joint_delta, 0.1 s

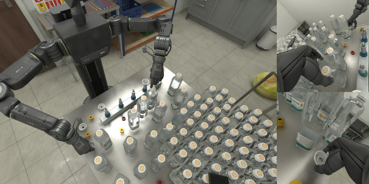R joints 96 68 -121 101 69 -28 45, 541 -309 36, -1 21 -98, 100 9 0, 18, tips 13 17 104, 13 57 105, 6 36 55, -8 34 51, -18 33 46. L joints 98 51 -83 105 96 -63 16, 524 121 249, -9 -10 -99, -75 66 0, 36, tips 13 -6 104, 12 -73 105, 5 -37 63, -8 -34 55, -18 -32 50. Torso joints 687. Base. Camera 831 -242 823, -43 38 -82, 64 77 3

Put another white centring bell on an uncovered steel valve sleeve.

R594533517541588406439485t501512498i502488497m500500499r500500498l500500499 L500500500500500500500501t500501501i500500500m500500500r499500500l500500499 B500500500
